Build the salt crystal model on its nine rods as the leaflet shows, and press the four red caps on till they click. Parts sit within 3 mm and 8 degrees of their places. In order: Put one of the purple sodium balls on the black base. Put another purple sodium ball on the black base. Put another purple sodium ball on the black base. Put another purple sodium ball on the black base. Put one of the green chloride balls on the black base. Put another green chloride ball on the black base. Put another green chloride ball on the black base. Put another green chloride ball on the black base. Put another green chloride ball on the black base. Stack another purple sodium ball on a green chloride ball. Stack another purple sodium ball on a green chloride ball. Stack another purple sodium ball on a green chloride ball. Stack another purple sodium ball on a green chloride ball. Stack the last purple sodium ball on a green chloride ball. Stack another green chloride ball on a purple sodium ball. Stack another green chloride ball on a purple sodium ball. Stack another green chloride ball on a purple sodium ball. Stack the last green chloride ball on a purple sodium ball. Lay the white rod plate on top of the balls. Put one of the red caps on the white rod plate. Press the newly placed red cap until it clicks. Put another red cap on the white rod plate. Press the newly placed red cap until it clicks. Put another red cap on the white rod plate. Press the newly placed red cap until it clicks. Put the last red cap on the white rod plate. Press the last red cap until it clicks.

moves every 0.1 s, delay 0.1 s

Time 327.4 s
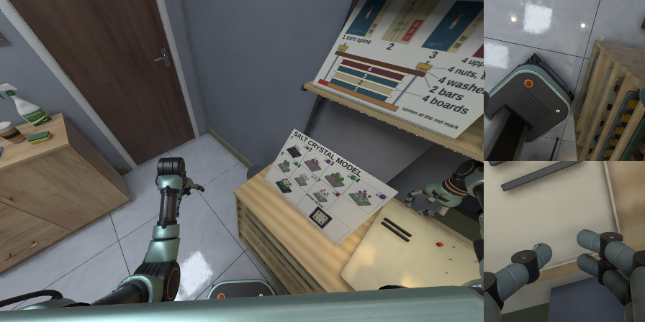C549 R678651319500600500460500592021t500481646i512519647m488518647e627582258 L441659333500600500565500576126t500575645i512426647m488426647e444624257

R498499499
hold
hold
hold
Re501502499 L499502499e500504500
R499497499e503504497 L499507499e500508501
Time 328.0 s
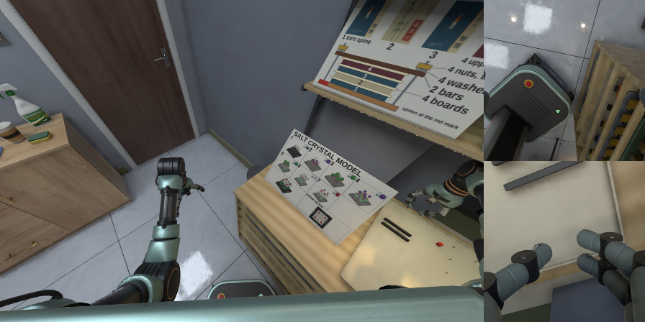C549 R678651319500600500460500592021t500481646i512519647m488518647e627581259 L441659333500600500565500576126t500575645i512426647m488426647e444624257

Re504507496 L499511499e500512502
Re504508496 L499514499e500515501
R499498498e504509496 L499515499e500516501
Re504508497 L499514499e500515501
R499499498e503507498 L499511499e500512501
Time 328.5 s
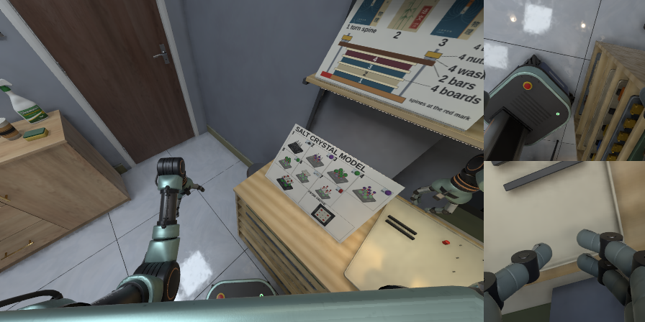C549 R678644319500600499460501592021t500481646i512519647m488518647e629578256 L441659333500600500565500576126t500575645i512426647m488426647e444623257

Re501505500 L499507499e500507501
hold
R499498499
hold
hold
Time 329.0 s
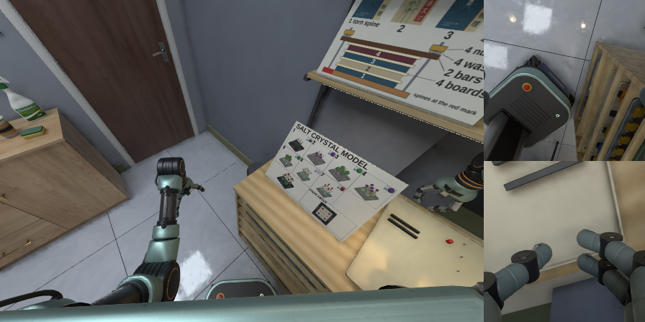C549 R678641319500600500460500592021t500481646i512519647m488518647e630577255 L441659333500600500565500576126t500575645i512426647m488426647e444624257

R502500493501502500500t500499500
R507502486501504500500t500498500i500502500m500502500
R514504477500507500500
R520506469500509500500t500498500m500502500
R523509462501511500500
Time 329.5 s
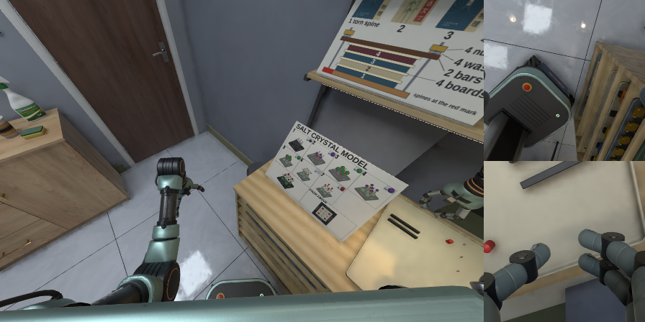C549 R683643312500600500467500595024t500479646i512520647m488520647e632574252 L441659333500600500565500576126t500575645i512426647m488426647e444624257

R525511457500512500500
R524512459500509500500
R520512464500505500500
R513512474
R507511485
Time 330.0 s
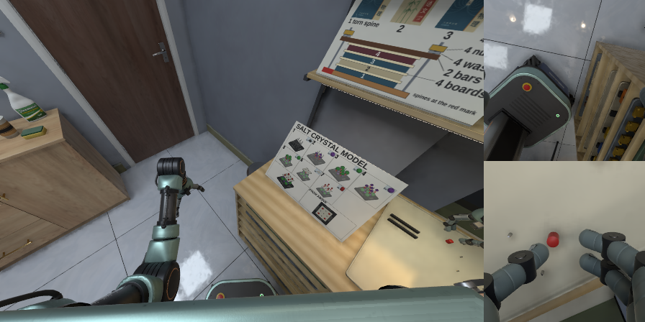C549 R695650292500600500482500598026t500478646i512520647m488521647e634570245 L441659333500600500565500576126t500575645i512426647m488426647e444624257

R502506493
R499501497
hold
hold
hold
hold
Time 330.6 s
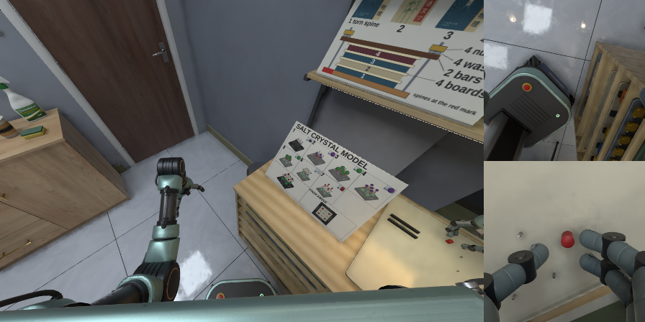C549 R697653289500600500482500598026t500478646i512520647m488521647e634572246 L441659333500600500565500576126t500575645i512426647m488426647e444624257

R500505499t500502500i500499500m500499500
R500512498t500505500i500494500m500495500
R499515499t500502499i500498499m500498499
R499513499t500505498i500495498m500496498
R498507499t500503500i500497500m500497500
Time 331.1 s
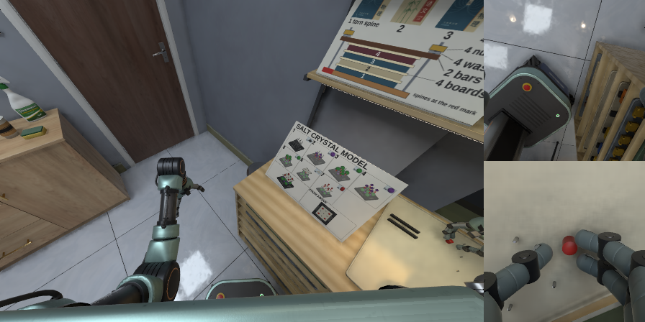C549 R697658289499600500482500598019t500481645i512517647m488518646e631576250 L441659333500600500565500576126t500575645i512426647m488426647e444624257

Rt500503500i500497500m500498500
Rt500503499i500498499m500498499
R499498499t500501500i500499500m500499500
Rt500502500i500498500m500499500
Rt500501501i500499501m500499501
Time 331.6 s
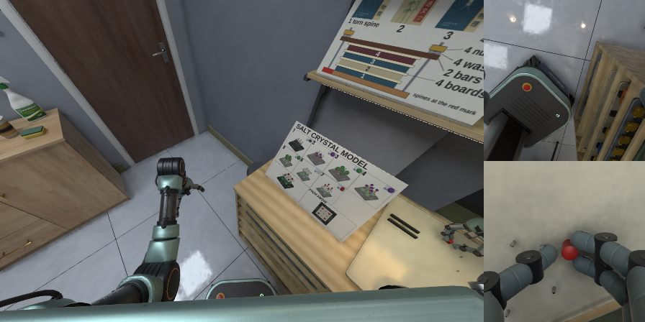C549 R697659289500600500482500598012t500485645i512514646m488515646e631577252 L441659333500600500565500576126t500575645i512426647m488426647e444624257

Rt500504501i500496501m500496501
Ri500496500
Rt500505500i500495500m500495500
Rt500501500i500494500m500499500
Rt500504498i500497499m500497499
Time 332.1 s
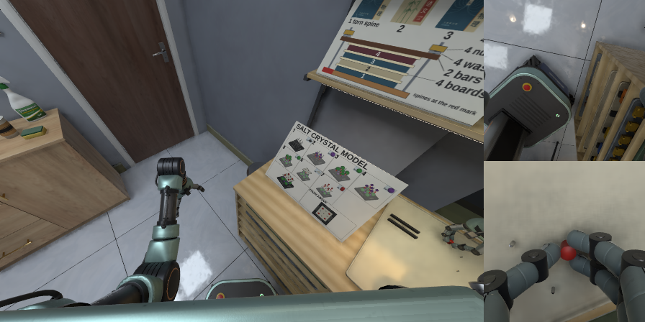C549 R697659289500600500482500598005t500489646i512510647m488512647e631577252 L441659333500600500565500576126t500575645i512426647m488426647e444624257

Rt500505497i500497498m500496498
hold
Rt500506498i500496498m500495498
hold
R499496499
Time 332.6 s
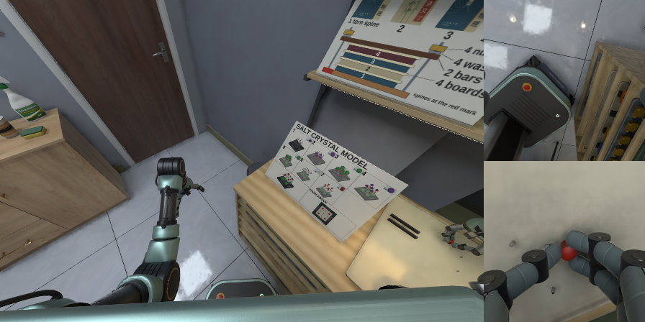C549 R697660289500600500482500598004t500490645i512510647m488511647e631577252 L441659333500600500565500576126t500575645i512426647m488426647e444624257

R499492499
R499484499
R497477500
R491475508
R485477518
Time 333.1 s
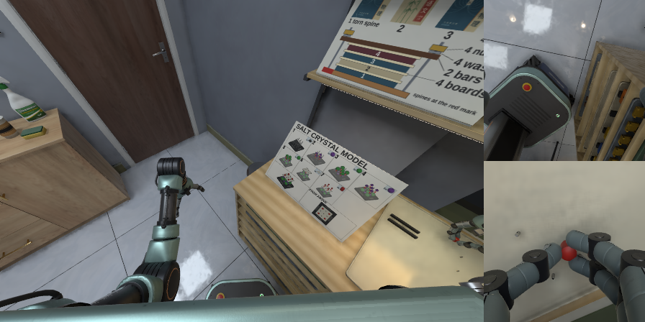C549 R697653290500600500482500598003t500490646i512510647m488511647e633573247 L441659333500600500565500576126t500575645i512426647m488426647e444624257

R479480530
R475484538
R472486541
R472486541
R472486540
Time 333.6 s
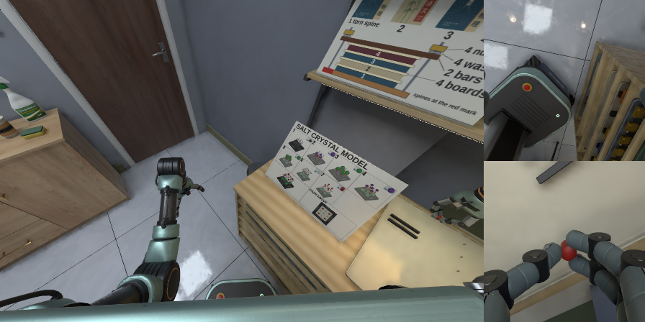C549 R685644309500600500482500598003t500490646i512510647m488511647e633572249 L441659333500600500565500576126t500575645i512426647m488426647e444624257

R471486542
R472487541
R471487541
R470488541
R469489541
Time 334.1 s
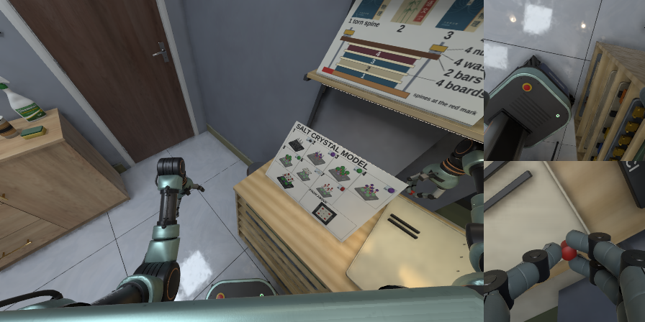C549 R670637332500600500482500598003t500490646i512509647m488511647e625580265 L441659333500600500565500576126t500575645i512426647m488426647e444624257

R469490539
R467491539
R465494537
R464496536
R465497533
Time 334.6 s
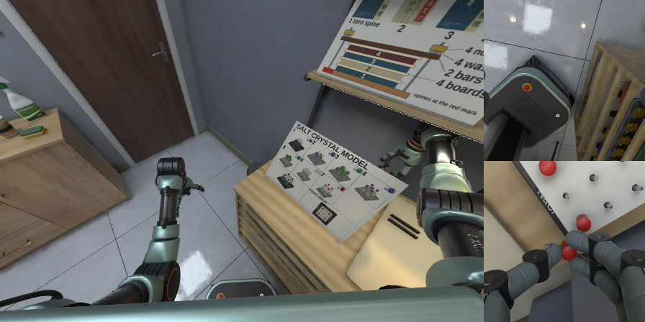C549 R652633354500600500482500598003t500490646i512509647m488511647e613580284 L441659332500600500565500576126t500575645i512426647m488426647e444624256

R469499528
R477501518
R485502511
R493501504
R497500500
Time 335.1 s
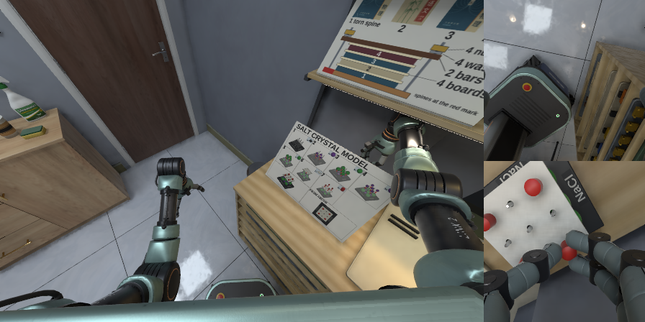C549 R640634366500600500482500598003t500490646i512509647m488511647e603577295 L441659332500600500565500576126t500575645i512426647m488426647e444624256

hold
hold
R499501498
R499505498
R499506499
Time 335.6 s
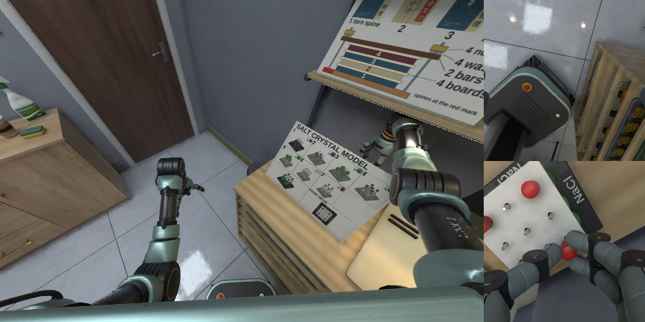C549 R640635366500600500482500598003t500490646i512509647m488511647e602577296 L441659332500600500565500576126t500575645i512426647m488426647e444624256

R499506499
R499505499
R499505498
hold
R499500498t500504499m500497499
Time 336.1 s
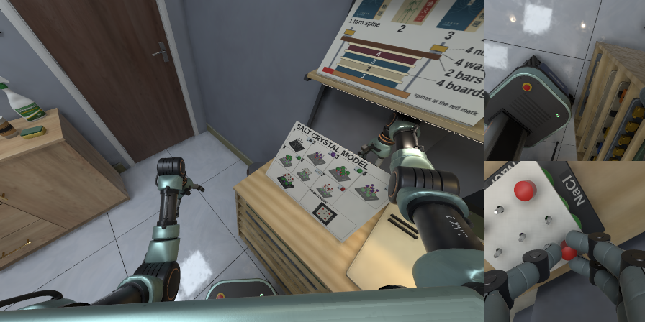C549 R640639366500600500482500598003t500490646i512509647m488511647e602576297 L441659332500600500565500576126t500575645i512426647m488426647e444624256

Rt500501500i500499500m500499500
Rt500499500i500501500m500501500
Rt500498500i500502500m500502500
Rt500497500i500504500m500504500
Rt500497500i500504500m500504500
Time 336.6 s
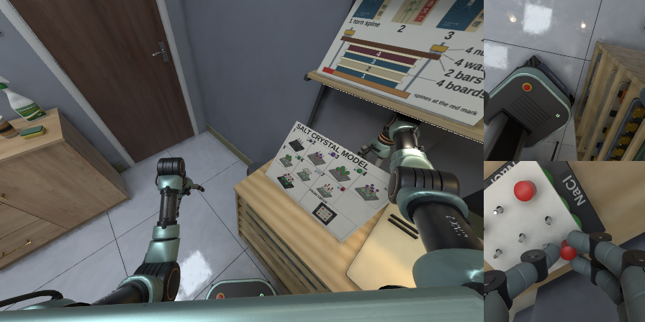C549 R640639367500600500482500598007t500488646i512511647m488512647e602576297 L441659332500600500565500576126t500575645i512426647m488426647e444624256

hold
Ri500502500m500500499
Rm500499500
R499494498t500499499
R499491498
R498489498
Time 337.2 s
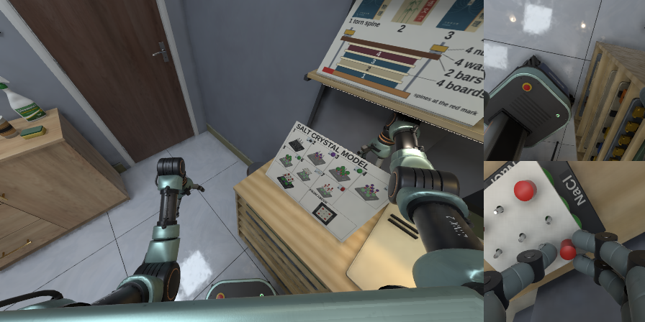C549 R640639367500600500482500598013t500485646i512515647m488515647e602576297 L441659332500600500565500576126t500575645i512426647m488426647e444624256

R498490498
R498493498
hold
hold
hold
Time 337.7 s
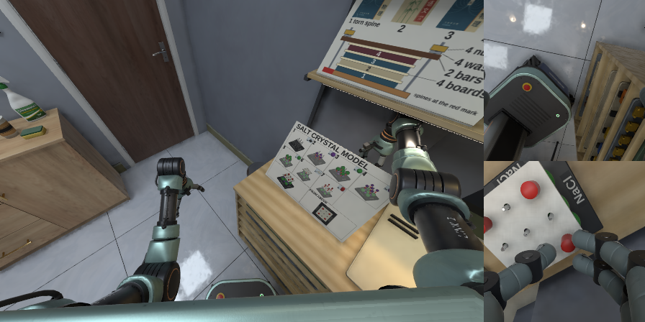C549 R640635366500600500482500598013t500484645i512515647m488514647e602577296 L441659332500600500565500576126t500575645i512426647m488426647e444624256

Rt500504501i500494500m500494500
hold
Rt500505500i500494500m500494500
Rt500506500i500494500m500494500
Rt500506500i500495500m500495500
Rt500502499i500498499m500498499
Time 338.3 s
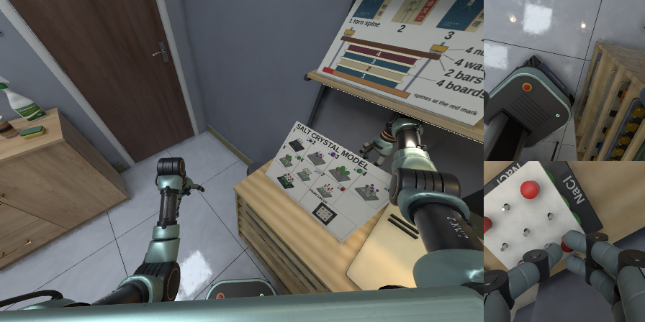C549 R640635366500600500482500598000t500491646i512507647m488507647e602577296 L441659332500600500565500576126t500575645i512426647m488426647e444624256

R499500498t500509496i500492497m500492497
R499503498t500518490i500485493m500485493
R499505498t500527483i500478488m500478488
R499504498t500526482i500479487m500479487
R499503499t500522486i500482490m500482490
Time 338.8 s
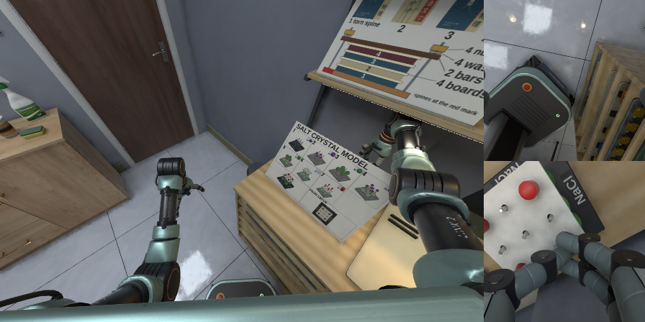C549 R640637366500600500482500598000t500498643i512501645m488501645e602577296 L441659332500600500565500576126t500575645i512426647m488426647e444624256

R498505499t500521486i500482490m500482490
R498505499t500522485i500481489m500481489
hold
hold
hold
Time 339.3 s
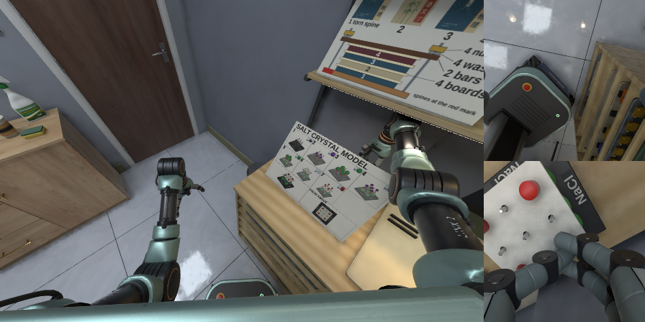C549 R640638367500600500482500598000t500499642i512500644m488499644e602577297 L441659333500600500565500576126t500575645i512426647m488426647e445624257

hold
R498501500t500518489i500486492m500485492
R498498500t500512493i500490495m500490495
R499496500t500507497i500495497m500494497 L500499500
R499494499t500505498i500496498m500496498
Rt500501499i500500499m500500499
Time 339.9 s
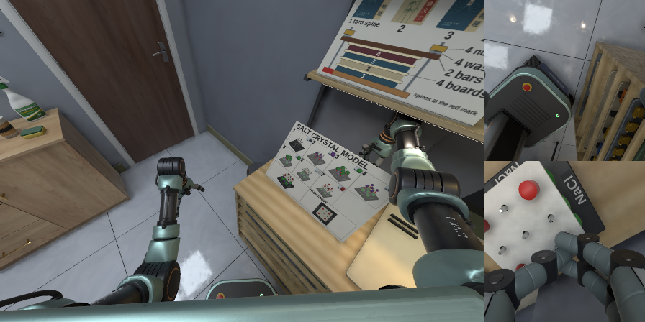C549 R640637366500600500482500598000t500498643i512501645m488500645e602577296 L441659333500600500565500576126t500575645i512426647m488426647e444624257

Rt500493501i500507501m500508501
Rt500488502i500512501m500512501
R499498498t500488502i500512501m500512501
Ri500508501m500508501
hold
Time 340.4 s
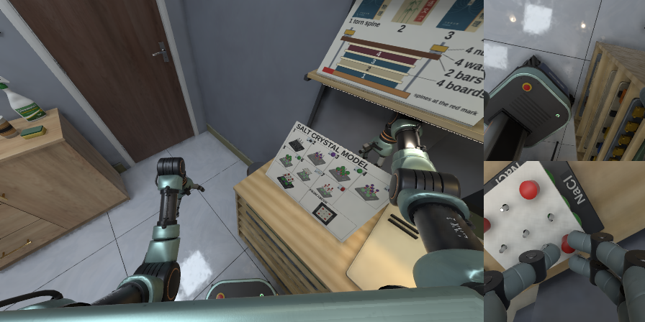C549 R640636366500600500482500598009t500486645i512512646m488512646e602577296 L441659332500600500565500576126t500575645i512426647m488426647e444624256

hold
hold
R498501499
R498504499
R499506498
R499505498
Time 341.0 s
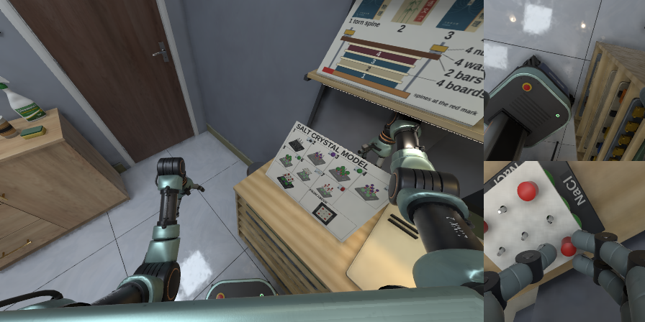C549 R640638366500600500482500598012t500485645i512514646m488514647e602577296 L441659332500600500565500576126t500575645i512426647m488426647e444624256

R499503498
hold
hold
Rt500503500i500496500m500496500
Rt500504500i500495500m500495500
Ri500495500m500495500
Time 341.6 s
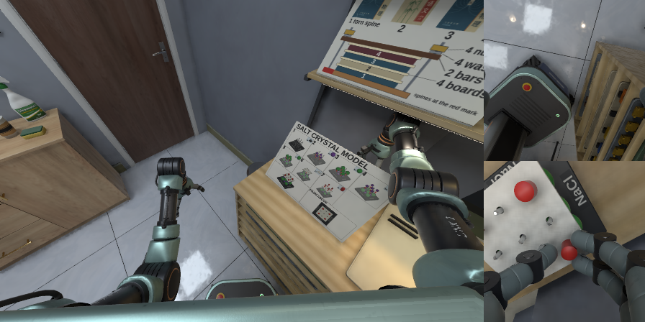C549 R640640366500600500482500598010t500486645i512513647m488513647e602577296 L441659332500600500565500576126t500575645i512426647m488426647e444624256

Rt500504501i500499500m500499500
Rt500502501
Rt500501499i500498499m500497499
R498498498t500500499i500497499
R498496498
R499495498
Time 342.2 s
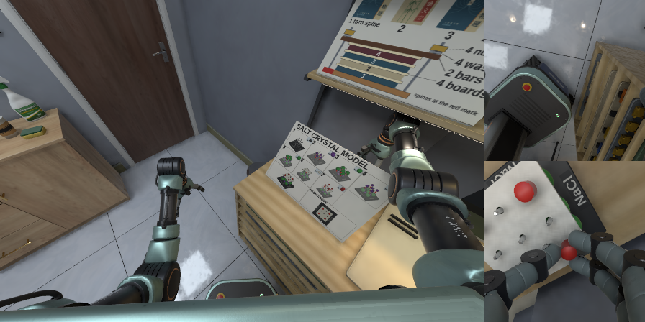C549 R640639366500600500482500598006t500488645i512511647m488511647e602577296 L441659332500600500565500576126t500575645i512426647m488426647e444624256

R499495498m500498499
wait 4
Ri500499499
Ri500499500m500499500
Rt500499500i500501500m500501500
Rt500497500i500502500m500502500
Rt500496500i500504500m500504500
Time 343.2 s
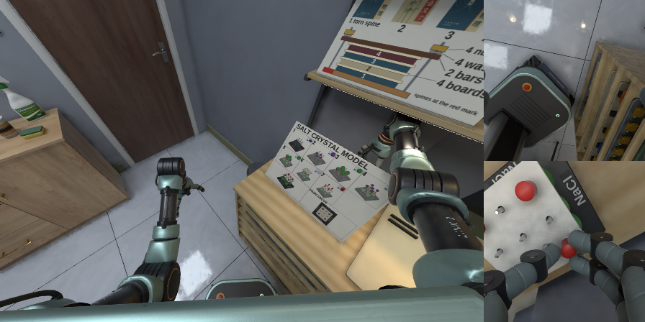C549 R640639366500600500482500598006t500488645i512511647m488511647e602577296 L441659332500600500565500576126t500575645i512426647m488426647e444624256

hold
hold
hold
R499497498
R498490498m500500499
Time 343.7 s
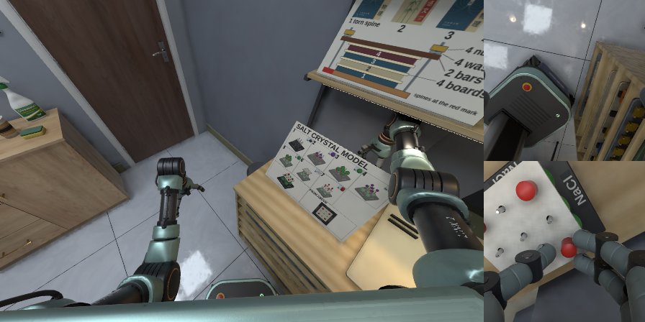C549 R640638366500600500482500598014t500484646i512515647m488515647e602577296 L441659332500600500565500576126t500575645i512426647m488426647e444624256

R500484497
R509485491
R518490483
R525496477500496500500
R526499476501491499500
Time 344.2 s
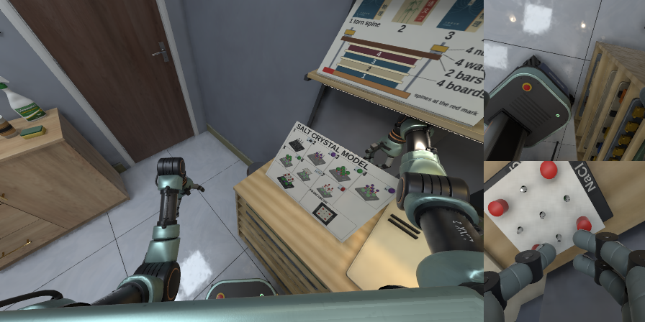C549 R646633362500600500481500598014t500484645i512515647m488515646e605577293 L441659332500600500565500576126t500575645i512426647m488426647e444624256

R520500480501486498500
R512499486500483498500
R507499490500482498500
R505499491501482499500
R506499490501482499500
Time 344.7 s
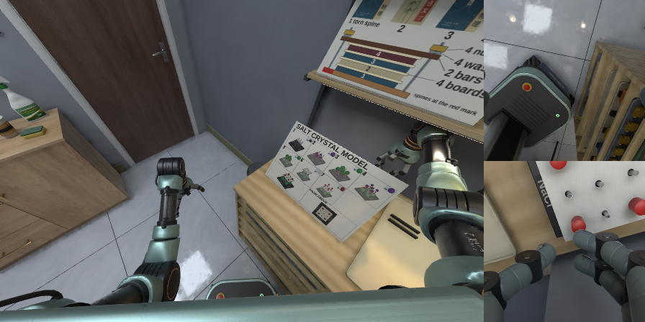C549 R654634354503600501454500589014t500484645i512515647m488515646e612580285 L441659332500600500565500576126t500575645i512426647m488426647e444624256

R507500489501481499500
R506500489501481498500
R506499490501482498500
R505499490501482499500
R505499489502482499500t500499500i500501499m500501500
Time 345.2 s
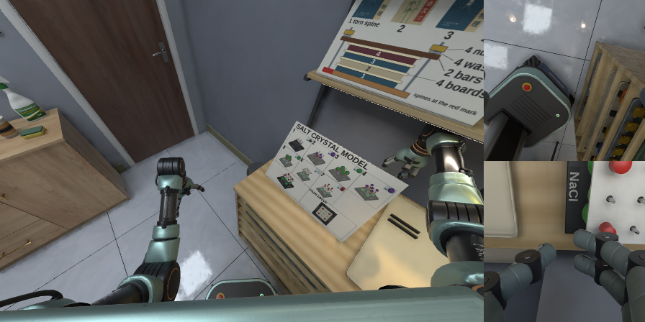C549 R658634349504600504427500568014t500484645i512515647m488515646e616583278 L441659333500600500565500576126t500575645i512426647m488426647e444624257

R505499488502482499500
R505499488501482499500t500496500i500503500m500503500
R505500489501482499500t500497500m500503500
R504500489502482500500t500496500i500504500m500504500
R504499489502481500500t500496500i500504500m500504500
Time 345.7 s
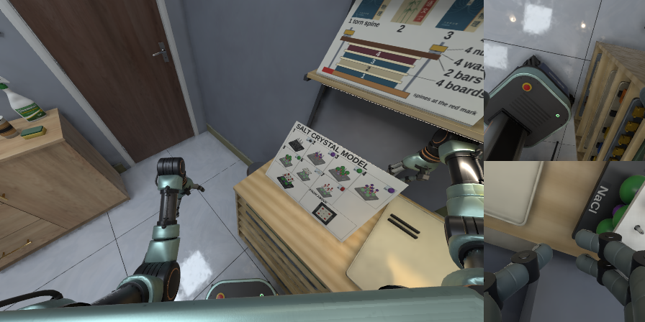C549 R662635344504600508408500539020t500481646i512518647m488518646e621583270 L441659333500600500565500576126t500575645i512426647m488426647e444624257

R504499488502482500500i500504500m500504500
R504500488502482500500t500496500i500505500m500505500
R504500488502482499500t500496500
R504500488501482499500t500495500i500505500m500505500
R503500488501482500500
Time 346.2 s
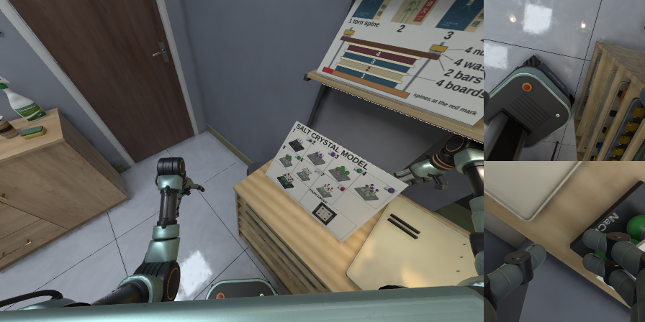C549 R664635338501599513400500505032t500475646i512524647m488524646e626581261 L441659333500600500565500576126t500575645i512426647m488426647e444624257

R503500488502482501500t500495500i500506500m500506500
R503499489502482501500i500504500m500504500
R503499488502482500500t500494500i500506500m500506500
R503499488502482500500t500496500i500503500m500503500
R504500486501482501500t500494500i500506500m500506500
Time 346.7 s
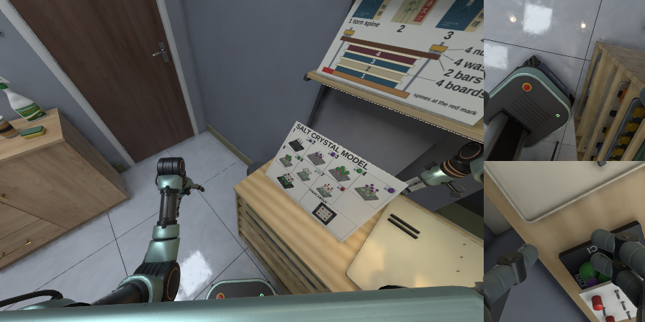C549 R666636332495599515404500471047t500468646i512531647m488531647e630577254 L441659333500600500565500576126t500575645i512426647m488426647e444624257

R504500486501484501500t500496500i500504500m500504500
R504500486501489500500t500495500i500505500m500505500
R503500486501492500500
R501499491
hold
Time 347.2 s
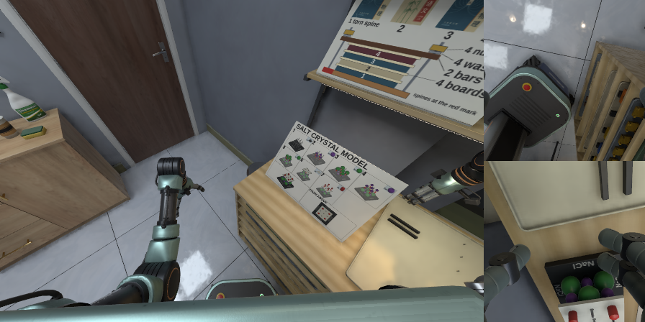C549 R669637326491598515414500450059t500461646i512537647m488537647e633572249 L441659333500600500565500576126t500575645i512426647m488426647e444624257

hold
hold
R499499498
hold
hold
hold
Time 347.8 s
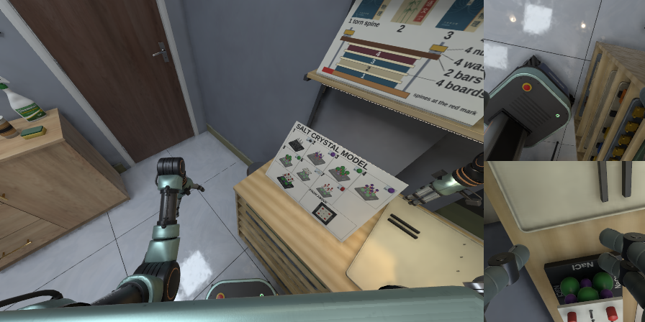C549 R669637326491598515414500450059t500461646i512537647m488537646e633571249 L441659333500600500565500576126t500575645i512426647m488426647e444624257

hold
hold
hold
hold
hold
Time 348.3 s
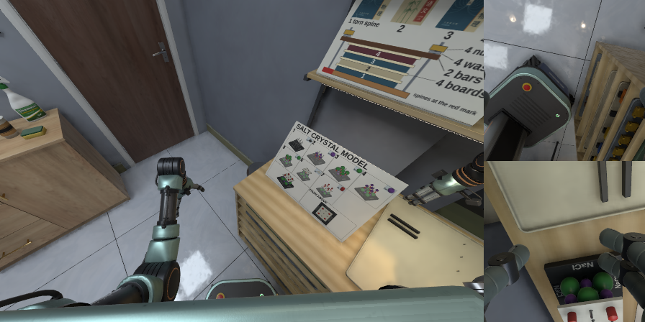C549 R669637326491598515414500450059t500461646i512537647m488537646e633571249 L441659333500600500565500576126t500575645i512426647m488426647e444624257

hold
hold
hold
hold
hold
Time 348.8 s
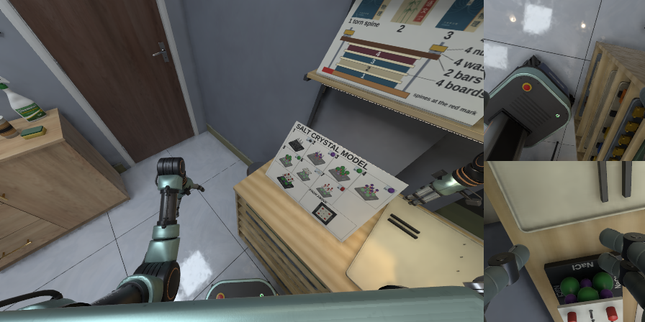C549 R669637326491598515414500450059t500461646i512537647m488537646e633571249 L441659333500600500565500576126t500575645i512426647m488426647e444624257

done
